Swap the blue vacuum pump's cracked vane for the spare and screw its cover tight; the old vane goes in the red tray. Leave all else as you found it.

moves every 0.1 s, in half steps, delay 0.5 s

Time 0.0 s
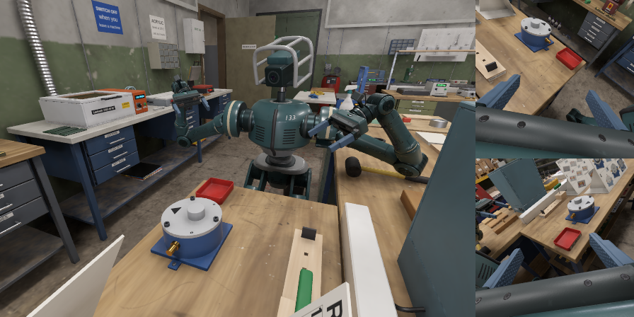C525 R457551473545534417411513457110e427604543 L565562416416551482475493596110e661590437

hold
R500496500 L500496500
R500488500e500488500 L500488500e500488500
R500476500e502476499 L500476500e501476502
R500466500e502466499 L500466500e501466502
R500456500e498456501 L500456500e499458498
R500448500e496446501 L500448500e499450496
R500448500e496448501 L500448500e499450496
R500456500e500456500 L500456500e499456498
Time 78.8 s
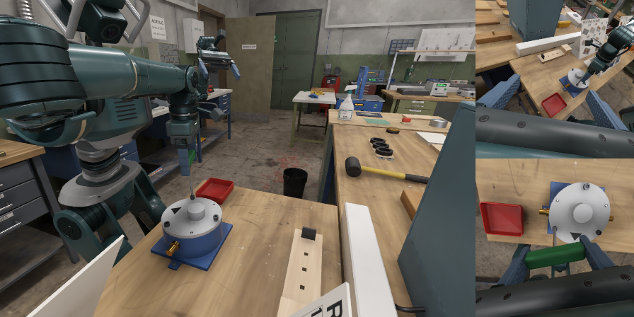C525 R471568380501600500488500401079e449507308 L487517455534551421410493456110e448545545

R498514501500550500500
R500512500500524500500
R500504500500508500500
hold
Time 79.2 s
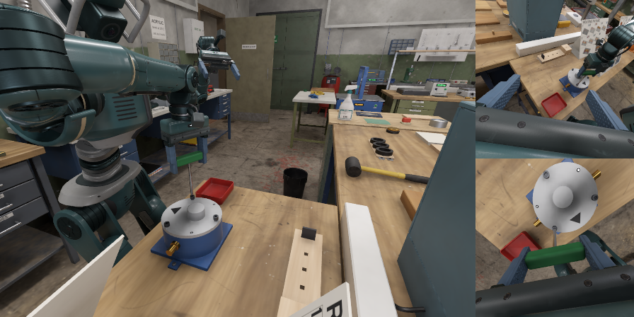C525 R471568380500600500423500437079e449504309 L487517455534551421410493456110e448545545

hold
R500502500500456500500
R500502500500412500500
R500502500501394502500e501510497
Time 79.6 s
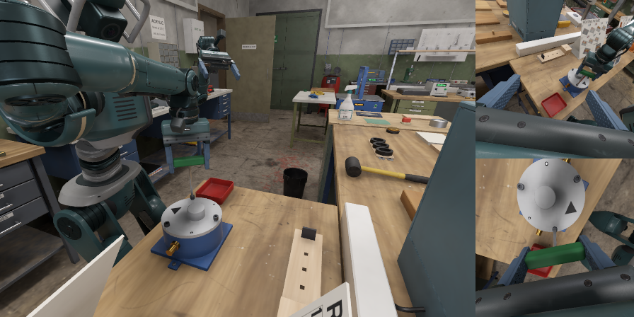C525 R471570380500600500404500473080e449503309 L487517455534551421410493456110e448545545

R500502500501392502500
R500502500500392500500
R500502500500392500500
R500502500501392502500
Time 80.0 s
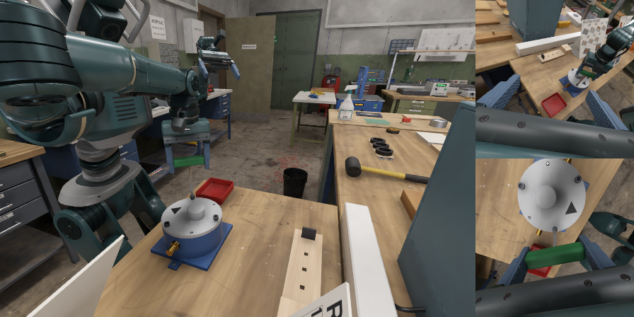C525 R471570380500600500407500462079e449503309 L487517455534551421410493456110e448545545

R500502500501392502500e502510499
R500502500500392500500
R500502500500394500500
R500502500500394500500
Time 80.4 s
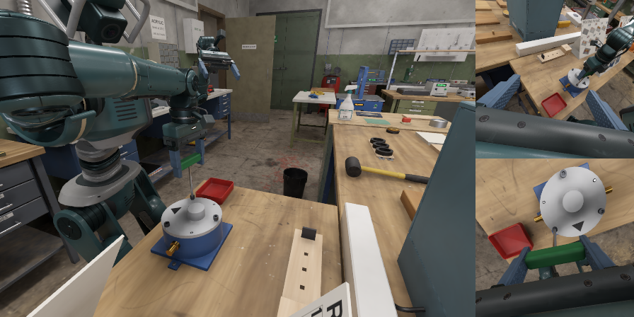C525 R471570380500600500461500408079e449506309 L487517455534551421410493456110e448545545

R500502500500394500500e502510499
R500502500500392500500
R500502500498392501500
R500502500498394501500e503508501
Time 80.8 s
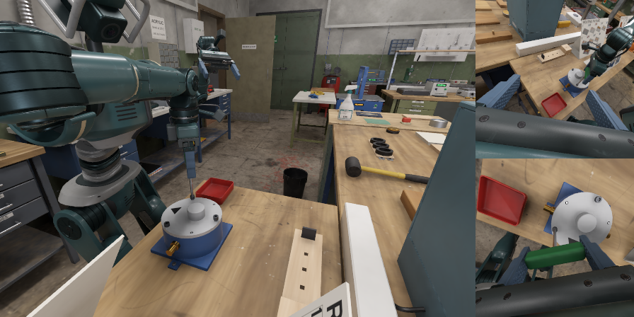C525 R471570380500600500539500408079e450508308 L487517455534551421410493456110e448545545

R500502500501394502500
R500502500501394502500
R500502500500392500500e502510499
R500502500500392500500
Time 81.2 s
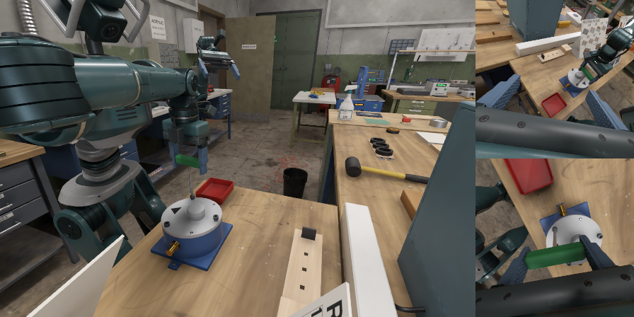C525 R471570380500600500593500463079e450511308 L487517455534551421410493456110e448545545

R500502500500394500500
R500502500501394502500e499506498
R500502500501394502500
R500502500500394500500
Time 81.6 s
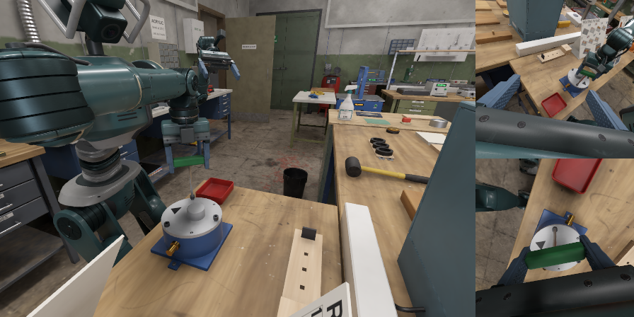C525 R471570380500600500592500539079e451513308 L487517455534551421410493456110e448545545

R499502498500394500500
R502502499500394500500
R502502499500394500500e500504500
R502502499498394501500
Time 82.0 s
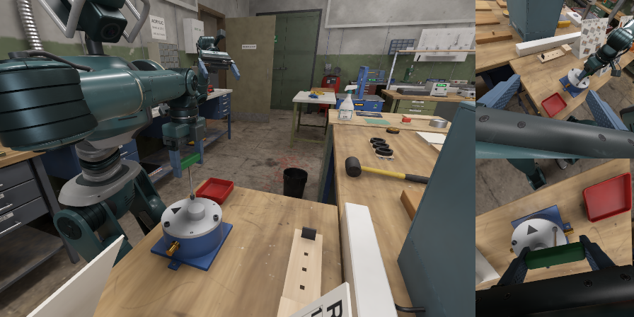C525 R471570380500600500536500593079e451515308 L487517455534551421410493456110e448545545

R500502500500402500500
R500502500500438500500
hold
hold
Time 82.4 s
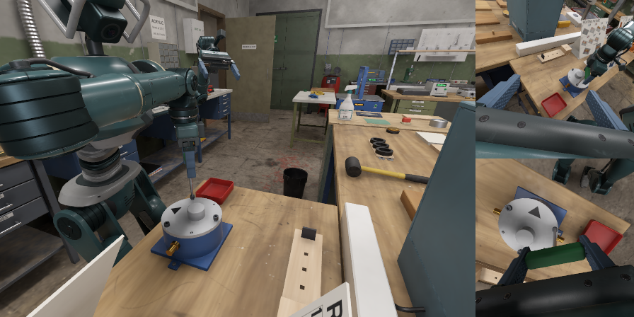C525 R471570380500600500459500591079e451517307 L487517455534551421410493456110e448545545

hold
hold
hold
hold
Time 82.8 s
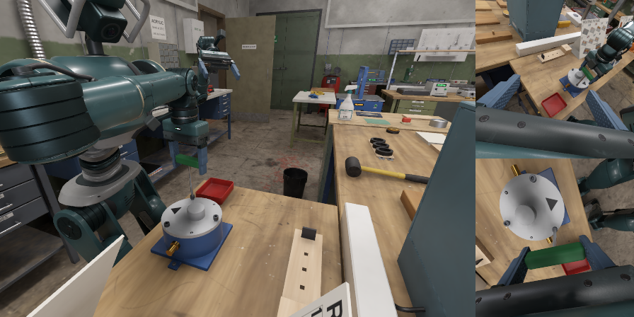C525 R471570380500600500412500547079e451518307 L487517455534551421410493456110e448545545

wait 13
R500492500500508500500
R500482500500522500500
R500478500500556500500
R499482498500588500500e496478500
R499486498500604500500e496478500
R499486498500606500500e495480498
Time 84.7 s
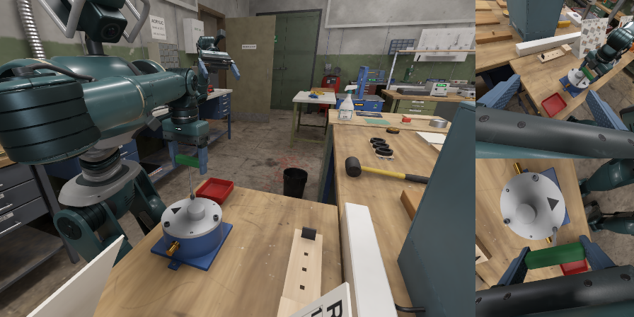C525 R471570380500600500411500546079e451518307 L487517455534551421410493456110e448545545

R498486496500606500500e493480499
R498488494502606499500
R497490488501606497500
R494492481499606498500
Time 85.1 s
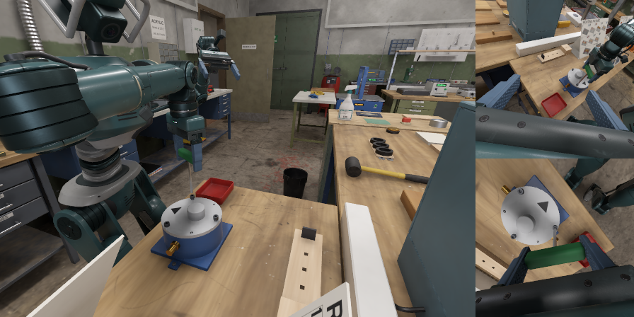C525 R471566379500600500443500582079e451515307 L487517455534551421410493456110e448545545

R490492478500606500500e476484484
R490494478500606500500e475486482
R492494477500606500500e476490484
R492496475500604500500e473490483
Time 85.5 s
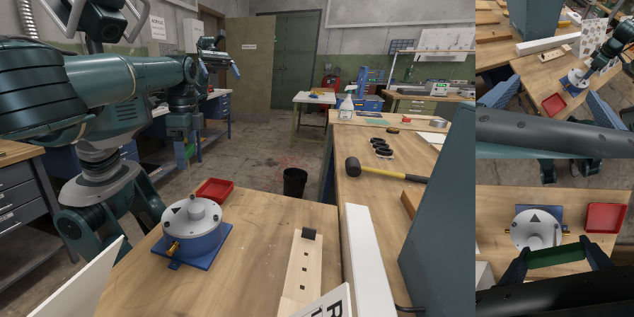C525 R470563378500600501519499598079e449511307 L487517455534551421410493456110e448545545

R491496473500606500500e471492482
R490498472499606498500e466494478
R489500470499606498500e464496478
R491500469500606500500e465500480
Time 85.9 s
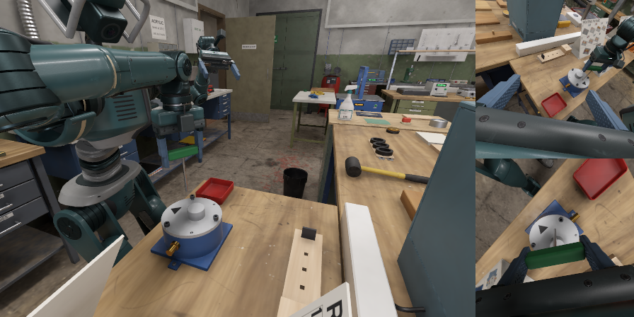C525 R468562374500600500583500555079e444509303 L487517455534551421410493456110e448545545

R493500473500606500500e468500481
R492500475500604500500e472500486
R492498477499604498500e472500486
R492500477499606498500e473500488
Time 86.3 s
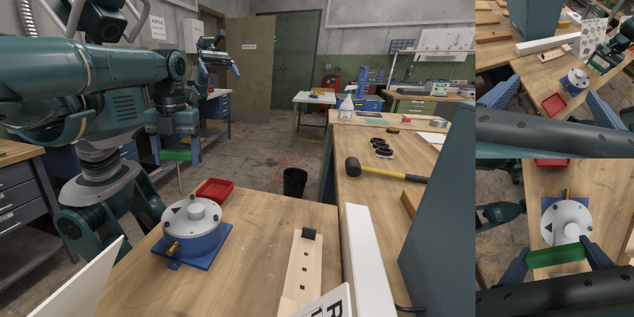C525 R466561368500600500598500480079e438507299 L487517455534551421410493456110e448545545

R492500477500606500500e473500488
R492500477500606500500e474500490
R492500482500606500500
R494500485500606500500
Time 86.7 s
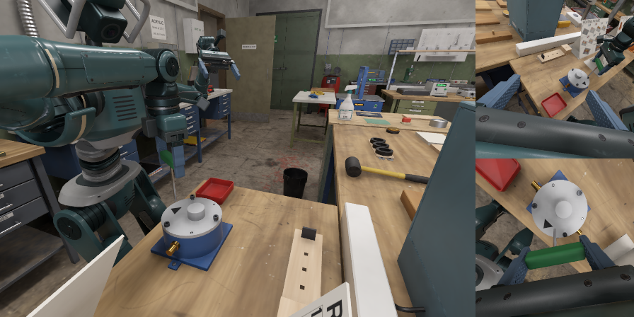C525 R465561362500600500554500416079e431507296 L487517455534551421410492456110e448545545

R495498489499606498500
R497500488499606498500e485496496
R497500488500606500500e486494497
R496500491500598500500e487498495
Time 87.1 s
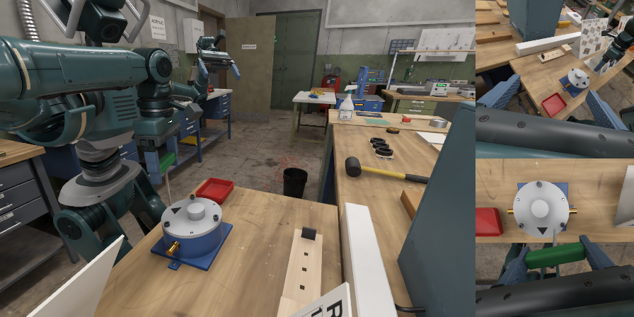C525 R463561357500600500478500402079e425507293 L487517455534551421410493456110e448545545

R498500494500562500500e492500497
hold
hold
R500498500500500500500
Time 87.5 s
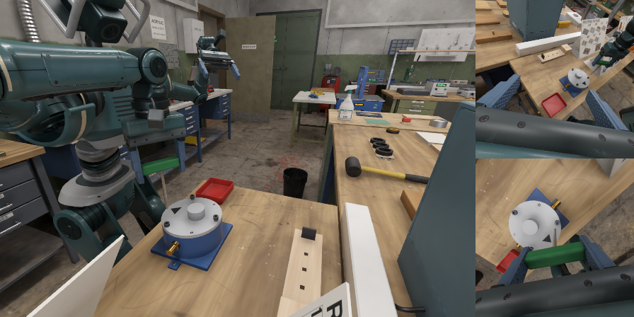C525 R462561354500600500415500448079e421508292 L487517455534551421410492456110e448545545

R500500500
R499512498
R498524496
R500528496
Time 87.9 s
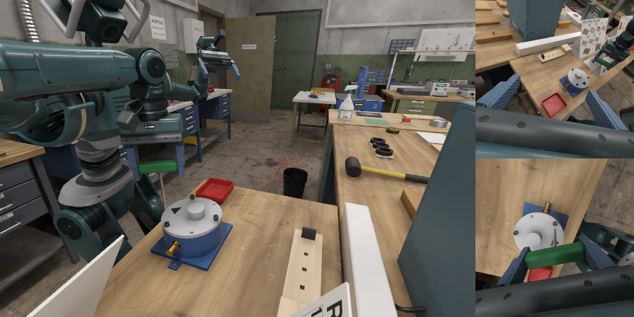C525 R461561353500600500402500482079e419507291 L487517455534551421410493456110e448545545

R501528497
R499524498
R497518499
R500516500
R500518500
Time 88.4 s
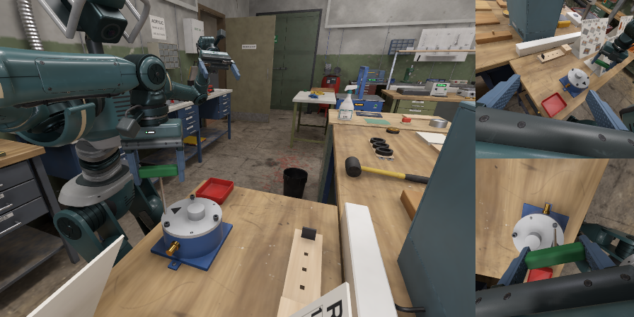C525 R461564353500600500402500483079e419508291 L487517455534551421410493456110e448545545

R500512500
hold
hold
R500502500500456500500
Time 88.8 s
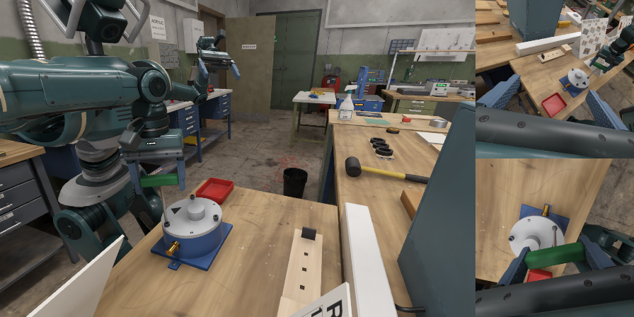C525 R461569352500600500402500482079e419511290 L487517455534551421410493456110e448545545

R502502499501414502500
R502502499501396502500e500500500
R500502500500394500500
R500502500500394500500
R500502500500396500500
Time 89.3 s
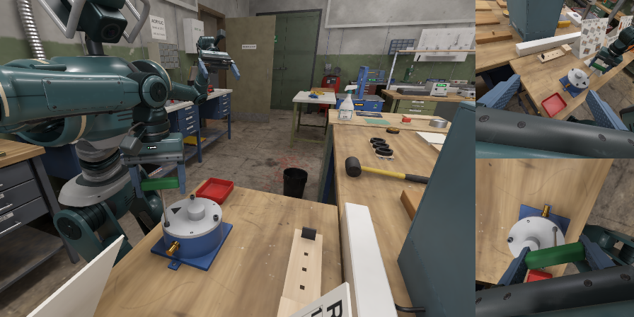C525 R461571352500600500402500482080e419511290 L487517455534551421410493456110e448545545

R501502502500396500500e500500500
R501502502500394500500
R501502502501394502500
R500502500501394502500
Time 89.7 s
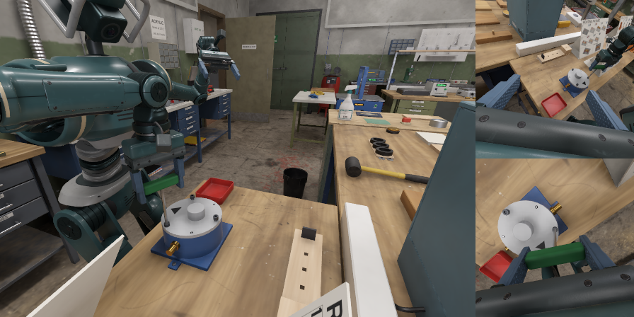C525 R461571352500600500436500423079e419512290 L487517455534551421410493456110e448545545

R500502500500394500500e497502497
R500502500500394500500
R500502500501396502500
R500502500501396502500
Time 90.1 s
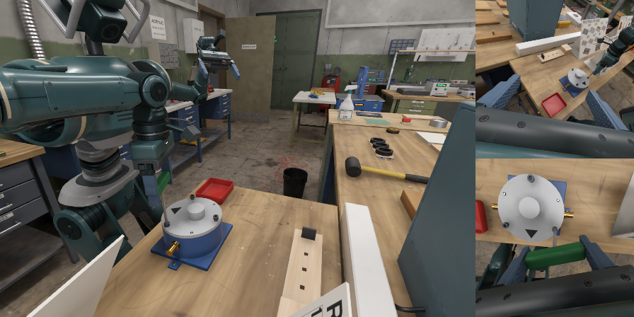C525 R461571352500600500509500400079e420512290 L487517455534551421410493456110e448545545

R500502500500394500500e497500499
R500502500500394500500
R500502500500396500500
R500502500501396502500
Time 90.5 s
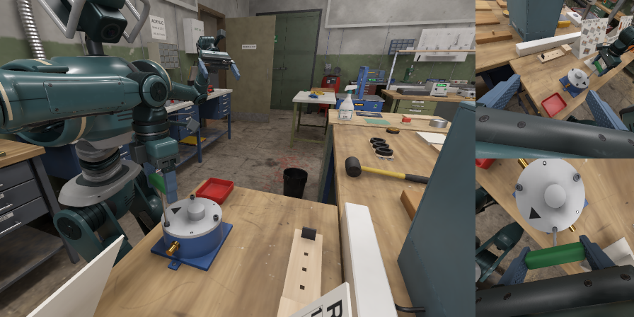C525 R461571352500600500577499436079e420513290 L487517455534551421410493456110e448545545

R500502500501394502500e500500500
R500502500500394500500
R500502500500396500500
R500502500501396502500
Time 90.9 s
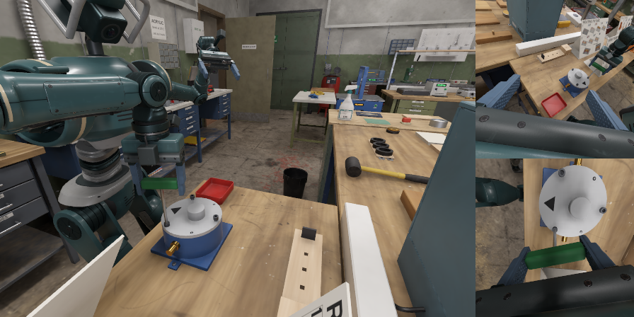C525 R461571352500600500600500509079e420514290 L487517455534551421410493456110e448545545

R500502500501396502500e500500500
R500502500500394500500
R500502500500394500500
R502502499501402502500
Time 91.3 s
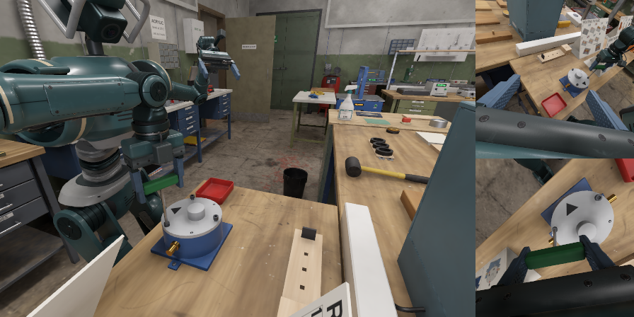C525 R461571352500600500564500577079e420514290 L487517455534551421410493456110e448545545

R502502499501440502500
R500502500500478500500
hold
hold
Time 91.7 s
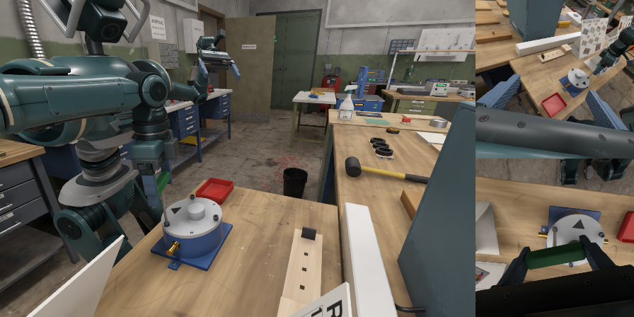C525 R461571352500600500491500600079e420515290 L487517455534551421410493456110e448545545

R500496500500518500500
R500488500500540500500e498490501
R500488500500570500500e498488501
R500492500500596500500e497492499
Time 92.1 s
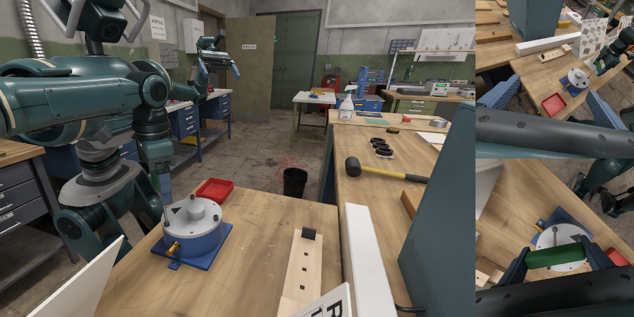C525 R461571352500600500446500584079e420516290 L487517455534551421410493456110e448545545

R501498502502604499500e498494501
R501500502499604498500
R500500500499602498500
R500498500502602499500
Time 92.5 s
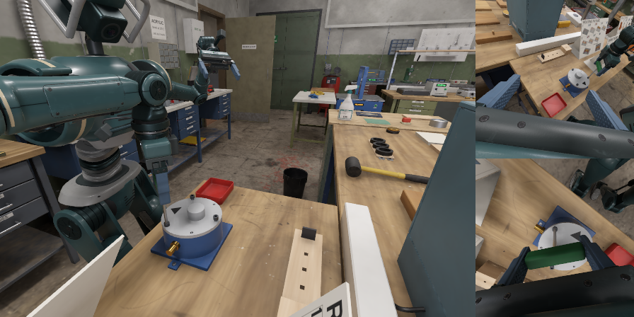C525 R461570352500600500458500591079e420515290 L487517455534551421410493456110e448545545

R500500500502602499500e499494503
R501500502500602500500
R501498502500602500500
R500500500500602500500
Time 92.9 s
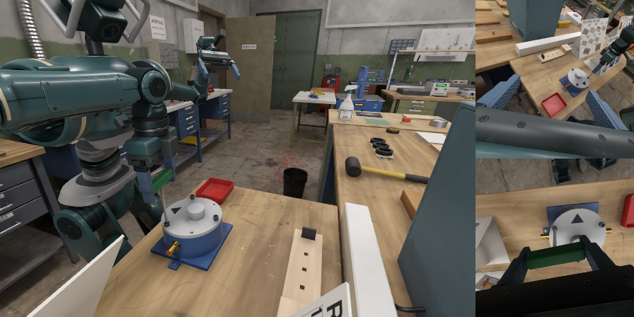C525 R461569352500600500531500595079e420514290 L487517455534551421410493456110e448545545

R500500500500604500500e497492499
R500500500499604498500
R502498499499602498500
R500500500500602500500
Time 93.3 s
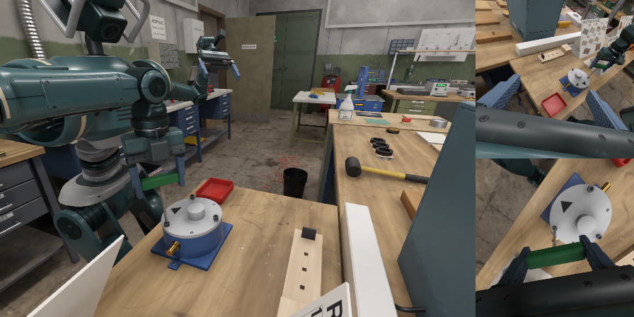C525 R461569352500600500588500547079e420513290 L487517455534551421410493456110e448545545

R500500500500602500500
R500500500500602500500e498492501
R502500499499602498500
R502500499499602498500
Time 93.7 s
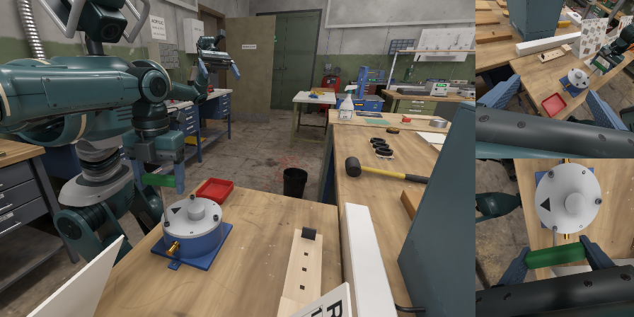C525 R461569353500600500596500472079e419512290 L487517455534551421410493456110e448545545

R500500500500602500500
R499500498500604500500e497496499
R499500498499604498500
R500498500499602498500
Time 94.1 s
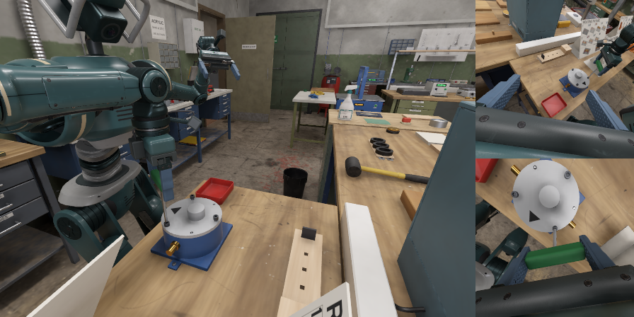C525 R461569352500600500550500414079e419512290 L487517455534551421410493456110e448545545

R500498500502602499500e496492502
R500500500502602499500
R500500500500602500500
R497502499500598500500
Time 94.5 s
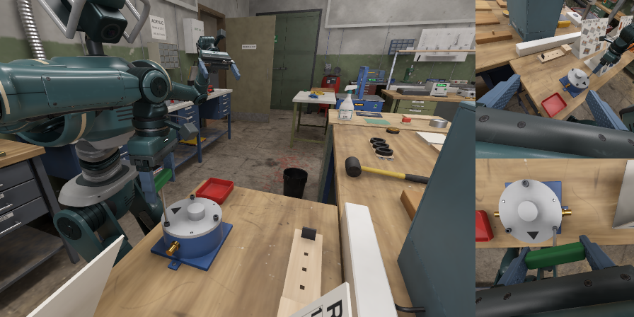C525 R461569352500600500476500403079e419511290 L487517455534551421410492456110e448545545

R500508500500576500500
R500514500500550500500
R500512500500526500500
hold
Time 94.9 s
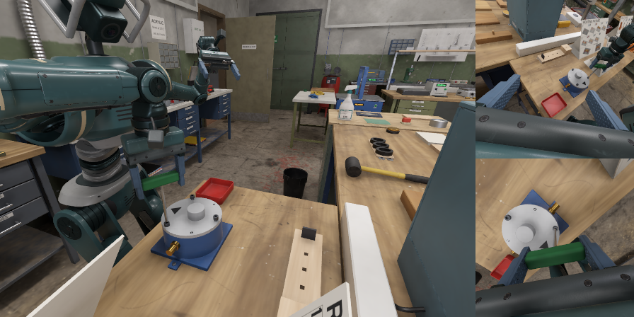C525 R462569352500600500415501447079e419510290 L487517455534551421410493456110e448545545

hold
R500502500500454500500e502496504
R500502500500408500500
R500502500500390500500
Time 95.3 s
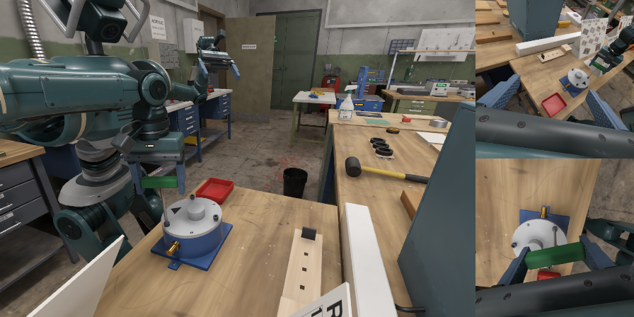C525 R461570352500600500400500501080e419511290 L487517455534551421410493456110e448545545

R501502502500388500500e503500501
R503502501500388500500
R503502501500388500500
R500502500500390500500
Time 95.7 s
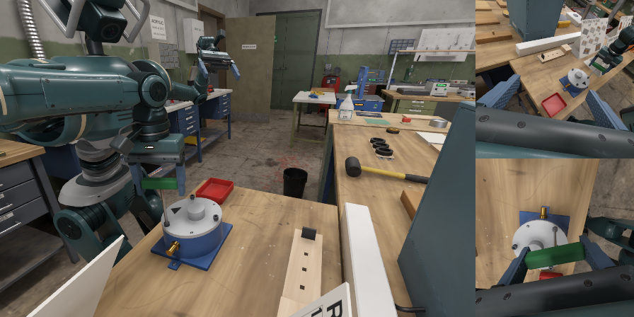C525 R461571352500600500400500493080e419510290 L487517455534551421410493456110e448545545

R500502500500390500500e501502502
R501502502500388500500
R501502502500388500500
R500502500500390500500
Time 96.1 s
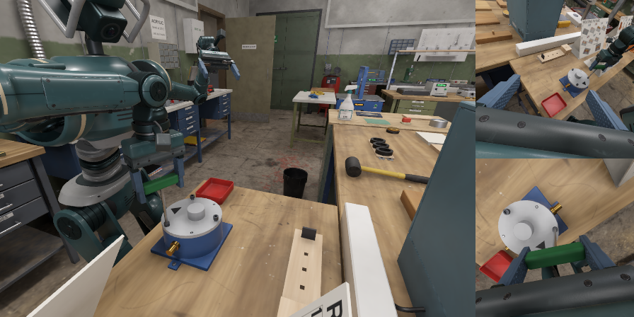C525 R461571352500600500437500422079e419511290 L487517455534551421410493456110e448545545

R500502500500390500500e497502497
R500502500501388502500
R500502500501388502500
R500502500500390500500e501502502
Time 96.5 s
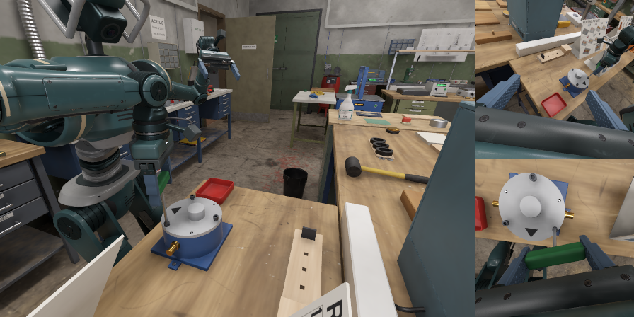C525 R461571352500600500524500403079e420512290 L487517455534551421410493456110e448545545

R500502500500390500500
R500502500500390500500
R500502500501390502500
R500502500501388502500e497500497
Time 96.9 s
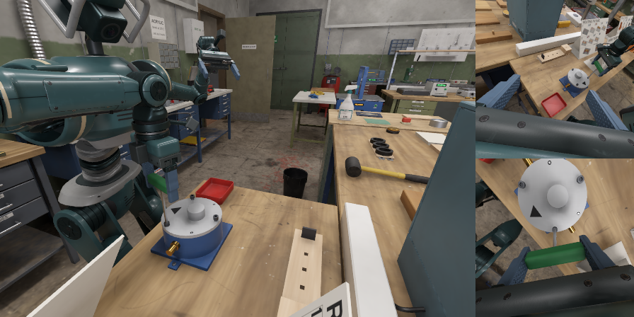C525 R461571352500600500582500442079e420512290 L487517455534551421410493456110e448545545

R500502500500388500500
R500502500500390500500
R500502500501390502500
R500502500501390502500e500502500
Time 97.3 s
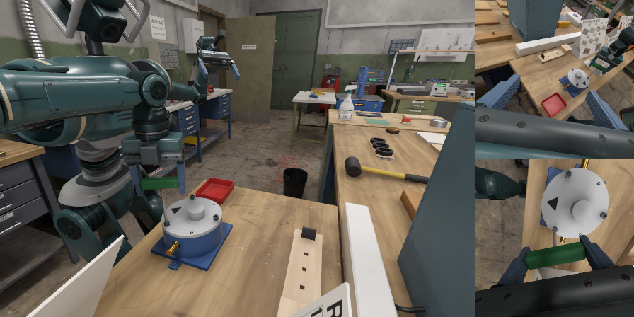C525 R461571352500600500598500520079e420513290 L487517455534551421410493456110e448545545

R500502500500390500500
R500502500500390500500
R502502499501398502500
R502502499501436502500e497496497
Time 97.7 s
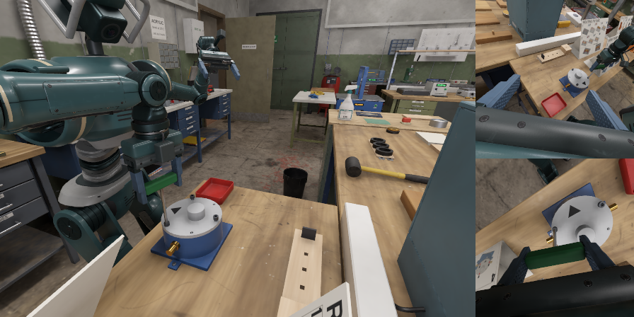C525 R461571352500600500552500586079e420514290 L487517455534551421410493456110e448545545

R500502500500476500500
hold
hold
R500496500500516500500
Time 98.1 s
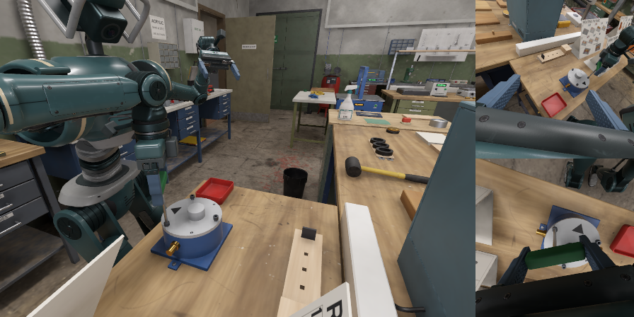C525 R461571352500600500473500596079e420515290 L487517455534551421410493456110e448545545

R500488500500538500500
R500488500500570500500
R501492502500596500500
R501498502499604498500
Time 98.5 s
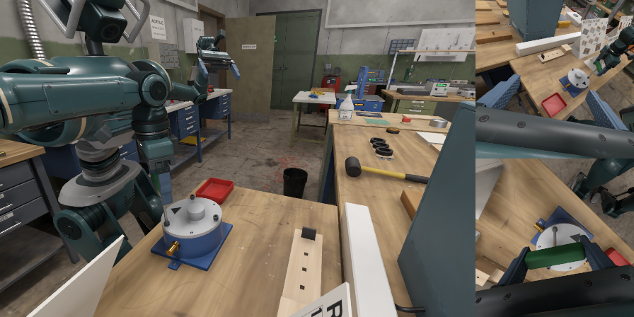C525 R461571352500600500446500584079e419514290 L487517455534551421410493456110e448545545

R500500500499604498500e497494499
R500500500502602499500
R500498500502602499500
R500500500500602500500e501494502
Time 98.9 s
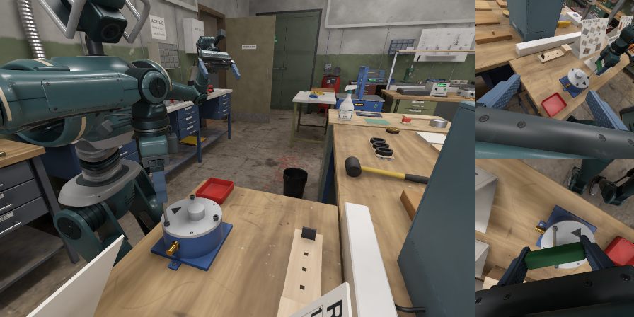C525 R461569352500600500473500596079e419514290 L487517455534551421410493456110e448545545

R501500502500602500500
R501500502499604498500
R500500500499604498500e497494499
R500500500500602500500
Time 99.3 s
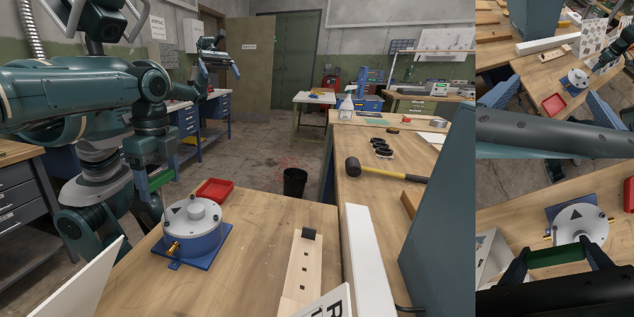C525 R461569352500600500548500588079e419513290 L487517455534551421410493456110e448545545

R500500500502602499500
R502500499499602498500
R502498499499602498500e501492502
R500498500500602500500
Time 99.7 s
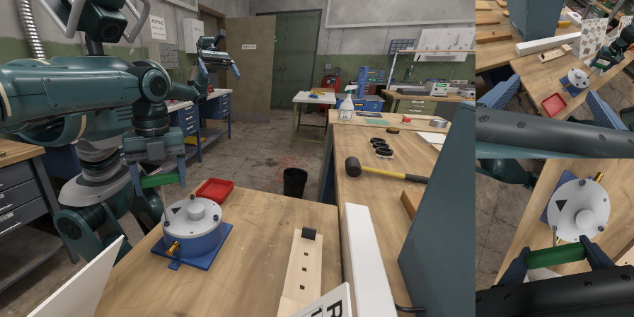C525 R461569353500600500596500529079e420513290 L487517455534551421410493456110e448545545

R500500500500602500500
R500502500500602500500e497494499
R500500500500602500500
R500498500499602498500
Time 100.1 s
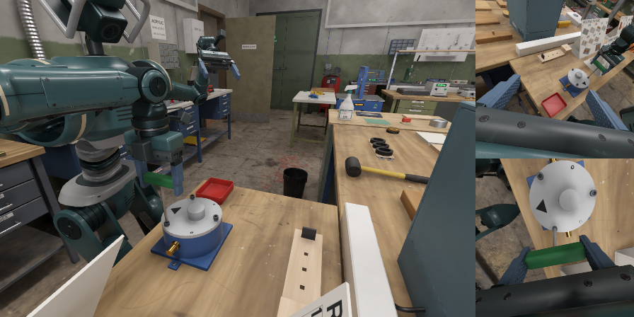C525 R461569352500600500589500455079e419512290 L487517455534551421410493456110e448545545

R500498500499604498500
R500500500500602500500e497494499
R499500498502602499500
R500500500500602500500
